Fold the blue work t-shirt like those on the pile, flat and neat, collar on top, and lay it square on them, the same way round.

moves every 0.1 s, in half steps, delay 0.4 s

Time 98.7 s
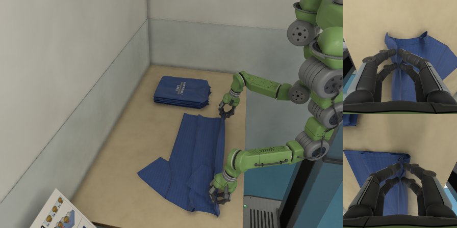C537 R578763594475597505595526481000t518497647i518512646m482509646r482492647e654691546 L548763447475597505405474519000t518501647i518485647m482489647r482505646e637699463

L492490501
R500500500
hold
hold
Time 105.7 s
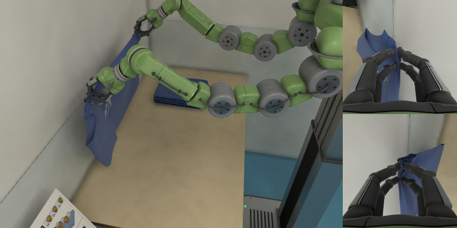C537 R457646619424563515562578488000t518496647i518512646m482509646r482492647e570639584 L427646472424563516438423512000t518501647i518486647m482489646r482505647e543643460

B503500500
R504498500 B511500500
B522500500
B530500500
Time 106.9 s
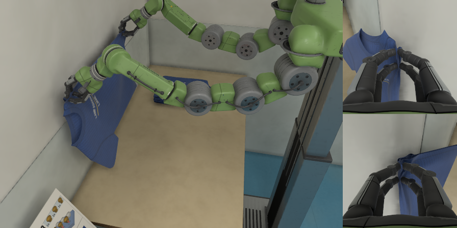C537 R436648623424564515562577488000t518496647i518512646m482509646r482492647e552639587 L406648476424564516438423512000t518501647i518486647m482489646r482505647e525644464

L488510503
hold
hold
hold
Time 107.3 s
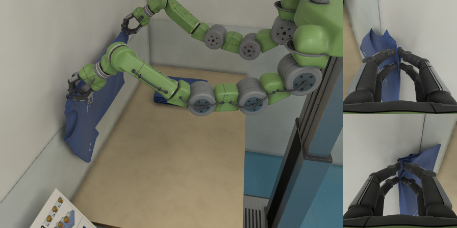C537 R441644622423562515561578488000t518496647i518512646m482509646r482492647e552640587 L411644475423562516439422512000t518501647i518486647m482489646r482505647e525645464

hold
hold
L508496499
hold
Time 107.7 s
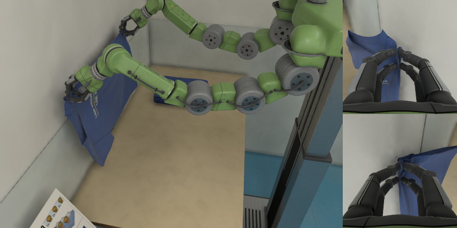C537 R437647623424563515562577488000t518496647i518512646m482509646r482492647e552639587 L407647475424563516438423512000t518501647i518486647m482489646r482505647e524644464

R497502499
hold
hold
hold
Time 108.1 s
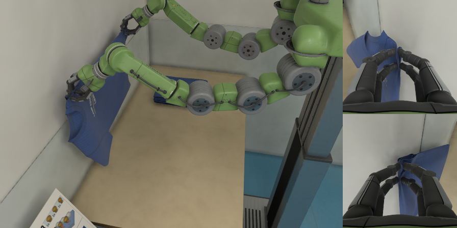C537 R439645622424563515561578488000t518496647i518512646m482509646r482492647e552640587 L409646475424563516439422512000t518501647i518486647m482489646r482505647e525644464

hold
hold
hold
hold
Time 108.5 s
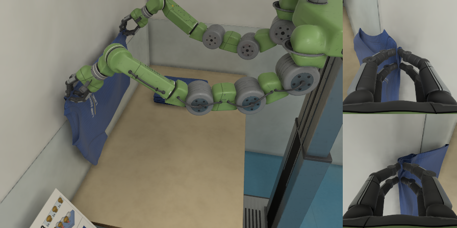C537 R438646622424563515562578488000t518496647i518512646m482509646r482492647e552640587 L408647475424563516438422512000t518501647i518486647m482489646r482505647e524644464

hold
hold
hold
hold
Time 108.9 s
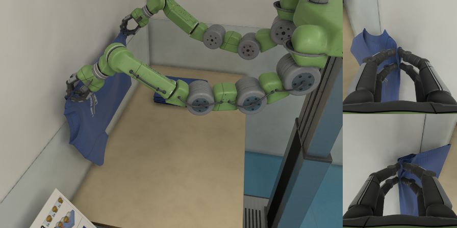C537 R438646622424563515562578488000t518496647i518512646m482509646r482492647e552640587 L408646475424563516438422512000t518501647i518486647m482489646r482505647e524644464

hold
hold
hold
hold
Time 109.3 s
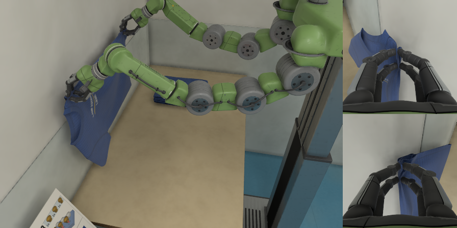C537 R438646622424563515562578488000t518496647i518512646m482509646r482492647e552640587 L408646475424563516438422512000t518501647i518486647m482489646r482505647e524644464

hold
hold
hold
hold
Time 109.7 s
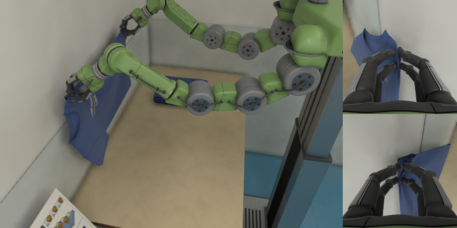C537 R438646622424563515562578488000t518496647i518512646m482509646r482492647e552640587 L408646475424563516438422512000t518501647i518486647m482489646r482505647e524644464

hold
hold
hold
hold
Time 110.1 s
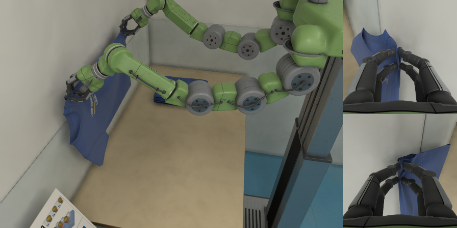C537 R438646622424563515562578488000t518496647i518512646m482509646r482492647e552640587 L408646475424563516438422512000t518501647i518486647m482489646r482505647e524644464

hold
hold
hold
hold
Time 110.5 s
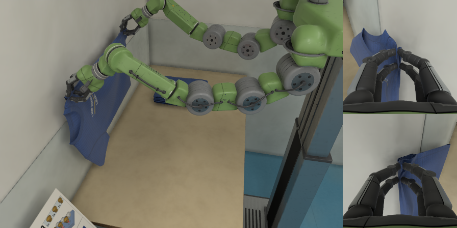C537 R438646622424563515562578488000t518496647i518512646m482509646r482492647e552640587 L408646475424563516438422512000t518501647i518486647m482489646r482505647e524644464

R510502498500500500500 L512502497500500500500
R518506497499500498500 L520506496499500498500
R529510496500500496500 L526510495498500496500
R535516496499500494500 L534514494498500494500
R541520493499502494500 L542520491499500494500
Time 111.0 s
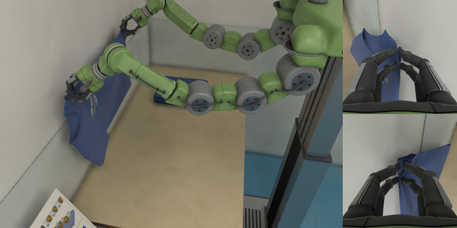C537 R438646622424563515562578488000t518496647i518512646m482509646r482492647e552640587 L408646475424563516438422512000t518501647i518486647m482489646r482505647e524644464

R546524491499502492500 L546524491499500492500
R546528491499500492500 L546526491499500492500
R544530492499500492500 L544528492499500492500
R544532490499500492500 L544530492499500492500
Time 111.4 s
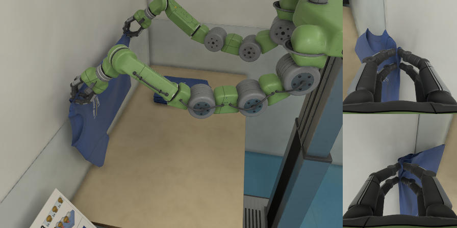C537 R444650621426566515565575487000t518496647i518512646m482509646r482492647e555645586 L414650474426566515436425513000t518501647i518486647m482489646r482505647e528650463

R543532493499500492500 L543532493498500490500
R543534493499500492500 L542532491498500490500
R543534493499500492500 L542534491499500492500
R541534493498500490500 L543534493499500492500
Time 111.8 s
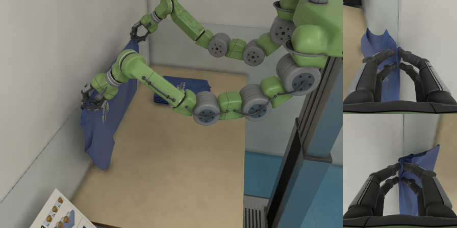C537 R454656619430570514569571486000t518496647i518512646m482509646r482492647e560652585 L424656472430570514431429514000t518501647i518485647m482489647r482505647e532657463

R540534492496500491500 L541536493499500492500
R540536492499500492500 L540536492499500492500
R541536493499500492500 L540536492499500492500
R541534493499500492500 L540534492499500492500
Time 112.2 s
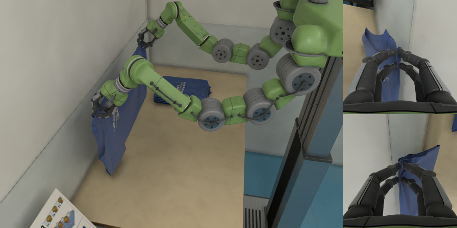C537 R461663618434574514572568486000t518496647i518512646m482509646r482492647e564657583 L431663470434574513428433515000t518501647i518485647m482489647r482505647e536662462

R541536493499500492500 L540536492498500490500
R540536492498500490500 L540534492498500490500
R540534492498500490500 L540534492499500492500
R541534493498500490500 L541536493499500492500
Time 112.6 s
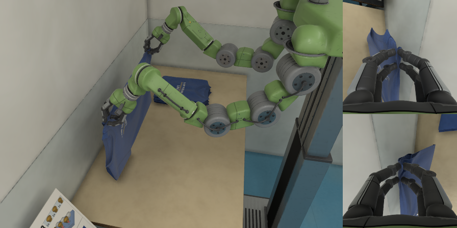C537 R470671616439578513576563484000t518496647i518512646m482509646r482492647e570662582 L440671469438578513424437515000t518501647i518485647m482489647r482505647e541668462

R541534493499500492500 L541536493498500490500
R542536491499500492500 L542534491498500490500
R540534492498500490500 L542536491498500490500
R541534493498500490500 L540534492498500490500
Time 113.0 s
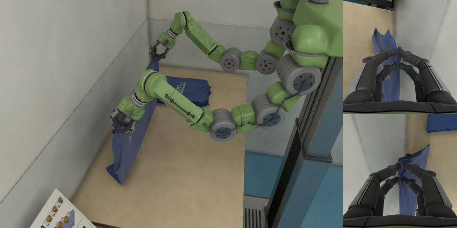C537 R478680614444582512580557484000t518496647i518512646m482509646r482492647e575667580 L449679467444582512420442516000t518501647i518485647m482489647r482505647e547673461

R541534493498500490500 L539534494498500490500
R540536492498500490500 L541534493498500490500
R540536492498500490500 L540536492499500492500
R541534493498500490500 L540536492499500492500
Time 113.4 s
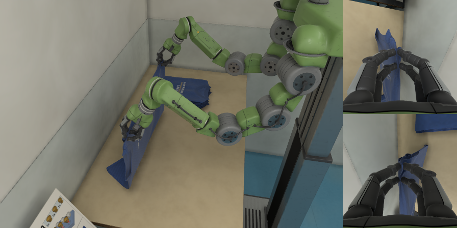C537 R487688612450586511584552483000t518496647i518512646m482509646r482492647e581671578 L457688465449586510416448517000t518501647i518485647m482489647r482505646e553678461

R541534493498500490500 L540534492498500490500
R541536493499500492500 L540534492498500490500
R540536492499500492500 L540536492498500490500
R540536492498500490500 L540536492498500490500
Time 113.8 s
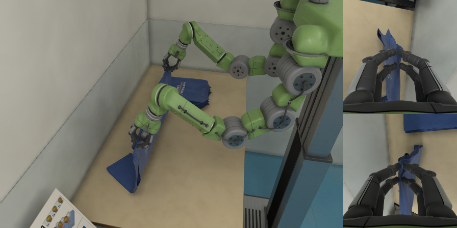C537 R497697610457590509588544482000t518497647i518512646m482509646r482492647e588676575 L467697463456589509412455518000t518501647i518485647m482489647r482505646e560683460

R539534494498500490500 L540536492499500492500
R539536494499500492500 L539536494499500492500
R540536492499500492500 L539536494498500490500
R540536492498500490500 L540534492498500490500
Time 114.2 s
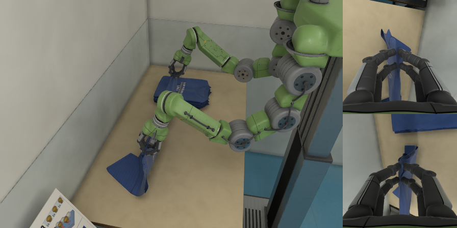C537 R504704609461592508590539482000t518497647i518512646m482509646r482492647e592678574 L474704462462592507410461518000t518501647i518485647m482489647r482505646e565685460

R541534493498500490500 L540534492499500492500
R541536493499500492500 L540536492499500492500
R538536492499500492500 L540536492498500490500
R538536492498500490500 L540536492498500490500
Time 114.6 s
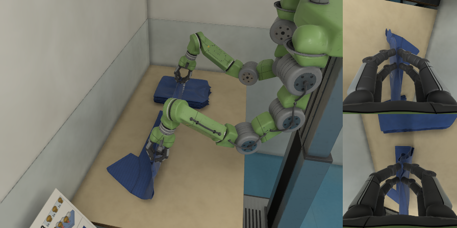C537 R513712607468594507592533481000t518497647i518512646m482509646r482492647e598681571 L483712460468594506407467519000t518501647i518485647m482489647r482505646e572689460

R541536493498500490500 L538536492499500492500
R541536493499500492500 L539536494499500492500
R540534492499500492500 L541534493499500492500
R540534492497500493500 L540534492499500492500
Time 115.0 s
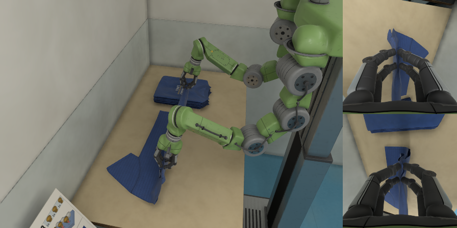C537 R521720606474596506594527481000t518497647i518512646m482509646r482492647e603684569 L491720458474596505405474519000t518501647i518485647m482489647r482505646e578691460

R541536493498500494500 L540536492499500492500
R541536493499500494500 L540536492499500494500
R540536492499500494500 L541536493499500494500
R540536492499500492500 L541536493498500494500
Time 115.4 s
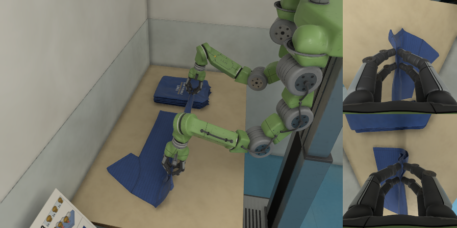C537 R530729604480598504596520481000t518497647i518512646m482509646r482493647e609686566 L500729457480598504404480519000t518501647i518485647m482489647r482505646e585694461

R541536493499500492500 L540536492498500494500
R541536493499500494500 L540536492499500494500
R538534492499500494500 L540534492499500494500
R540536492499500494500 L541536493499500492500
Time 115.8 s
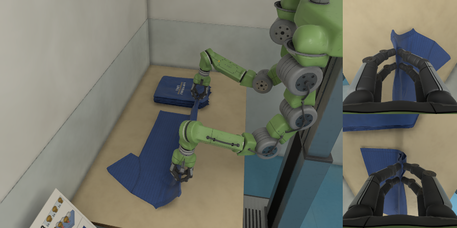C537 R539738602485599503597515480000t518497647i518512646m482509646r482493647e616688563 L509738455486599503403485520000t518501647i518485647m482489647r482505646e594696461

R541536493499500494500 L541536493499500492500
R541536493498500494500 L540536492
R540534492498500496500 L540534492498500496500
R541534493500500496500 L541534493498500496500
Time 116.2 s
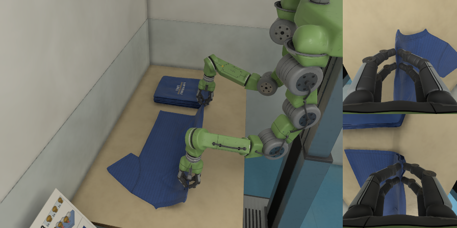C537 R547745600490599502598510480000t518497647i518512646m482509646r482493647e620689561 L517745453489599502403489520000t518501647i518485647m482489647r482505646e599697462

R543536493 L540534492498500496500
R541536493498500496500 L542536491498500496500
R540536492500500496500 L540536492498500496500
R540534492501500497500 L541536493
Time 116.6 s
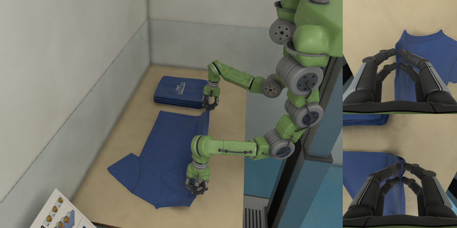C537 R555753599494600501598506480000t518497647i518512646m482509646r482493647e625690557 L526753451494600501402494520000t518501647i518485647m482489647r482505646e605698463

R540534492498500496500 L541534493498500496500
R536530493 L536530493
R531526496501500497500 L530526494501500497500
R523520497501500497500 L522520495501500497500
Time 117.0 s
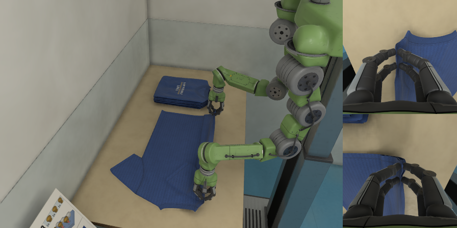C537 R564761597497600501598503480000t518497647i518512646m482509646r482493647e630691554 L534761450497600500402497520000t518501647i518485647m482489647r482505646e612698464

R515514496 L515514496499500498500
R508508499 L510508498
Rm500463475 L504502500
hold
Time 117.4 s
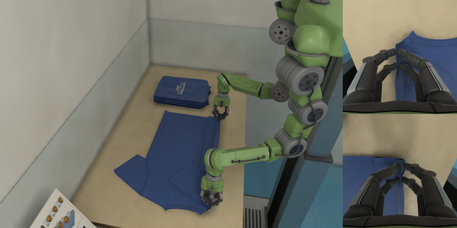C537 R572768596499600500598501480000t518497647i518512646m482509646r482493647e634692551 L542768448499600500402499520000t518501647i518485647m482489647r482505646e617698466

R502498499
hold
hold
hold
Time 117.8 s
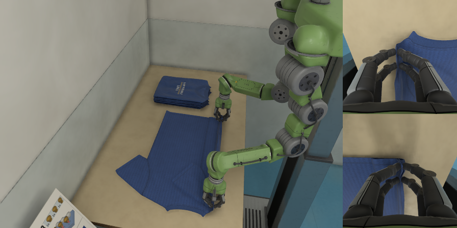C537 R574770595499600500598501480000t518497647i518512646m482509646r482493646e635692550 L544770448499600500402499520000t518501647i518485647m482489647r482505646e618698466

L499500498
hold
hold
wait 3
R502500499499500498500 L502500499
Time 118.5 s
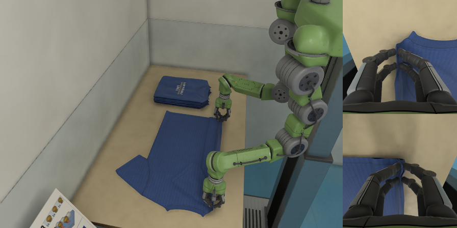C537 R574770595499600500598501480000t518497647i518512646m482509646r482493646e635692550 L544770447500600500402500520000t518501647i518485647m482489647r482505646e618698466

R504502500 L504502500499500498500
R506504499498500496500 L508504499498500496500
R510506498 L510506498500500496500
R510506498500500496500 L513506499499500494500
R512508497499500494500 L513506499499500494500
R512508497499500494500 L512506497498500494500
R512506497498500494500 L510506498498500496500i500540476
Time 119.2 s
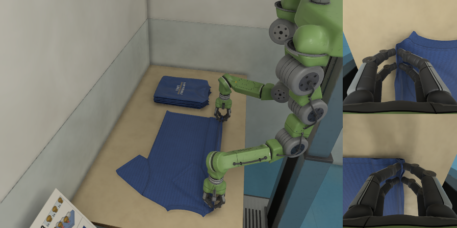C537 R575771595501600499598498480000t518497647i518512646m482509646r482493646e634692550 L545771447501600499402501520000t518501647i518485647m482489647r482505646e618698466

R508504499498500496500 L508506499500500496500
R504502500 L506504499
R504502500499500498500
hold
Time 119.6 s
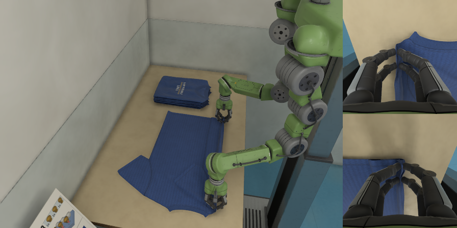C537 R577773594505600499598495480000t518497647i518512646m482510646r482493646e634692550 L547772447505600499402506520000t518501646i518485647m482488647r482505646e618698466

hold
hold
hold
R500500500
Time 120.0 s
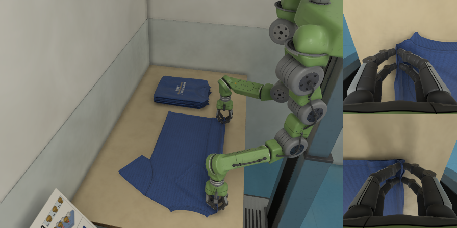C537 R578773594507600498598493480000t518497647i518512646m482510646r482493646e634692550 L548773447507600499402507520000t518501647i518485647m482488647r482505646e618698466

hold
R500502500
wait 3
Rt500524485i500465480m500467479r500532479 L502500499t500478485i500536479m500534479r500469479
Rt500505494i500484491m500486491r500513491 Lt500497495i500518491m500516491r500489492
Rt500484499i500507499m500509499r500489499 Lt500519499i500496498m500492498r500514499
